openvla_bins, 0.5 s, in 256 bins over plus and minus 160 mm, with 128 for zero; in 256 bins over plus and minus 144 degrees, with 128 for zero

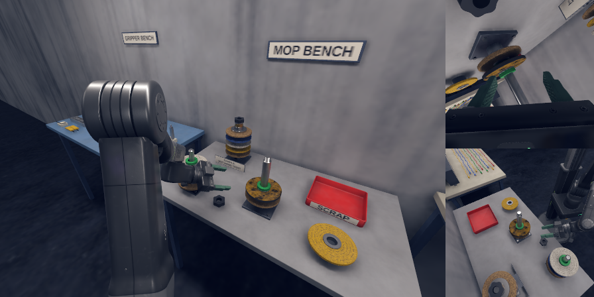R 10 123 763, 84 18 51, -18 -79 58, 76. Camera 633, 0 -87 -50

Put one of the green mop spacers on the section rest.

207 134 125 110 132 125 176
